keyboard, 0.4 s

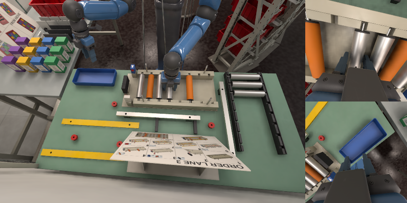R -365 544 534, -12 98 -17, -82 0 58, 40. L 55 691 418, 0 100 0, -100 0 8, 47. Base. Camera 730, -6 90 43, 100 6 0

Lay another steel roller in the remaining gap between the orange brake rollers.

L> d2 r30 s1
